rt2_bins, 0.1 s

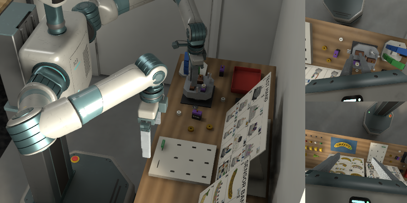R 483 -360 414, 0 0 -100, 0 100 0, 128. L 526 263 120, 0 0 -100, -33 94 0, 24. Base. Camera 702 -1270 1435, -17 71 -68, 98 22 -1

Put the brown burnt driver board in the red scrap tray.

0 128 128 128 128 128 128 0 131 135 123 129 127 114 208 128 128 128
